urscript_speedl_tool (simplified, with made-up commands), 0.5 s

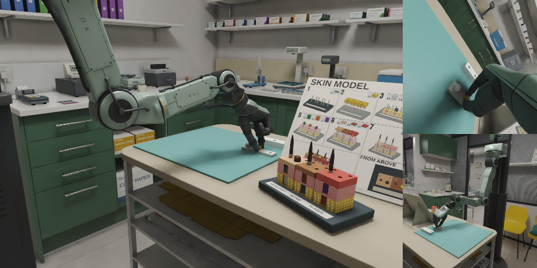R 197 312 986, 27 94 -21, 69 -4 72, 3, tips 19 39 148, 21 70 150, 8 53 85, -13 48 76. Base. Camera 347, 0 27 96, 100 -1 0

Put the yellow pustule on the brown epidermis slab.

speedl(in_tool([-0.007, 0.000, -0.025, 0.00, 0.00, 0.00]), a=5)
rq_move(255)
set_thumb([0.000, -0.011, 0.003])
set_index([-0.001, 0.009, 0.003])
set_middle([0.000, 0.000, -0.007])
set_ring([0.000, 0.002, -0.008])
set_base([0.000, 0.000, 0.000])
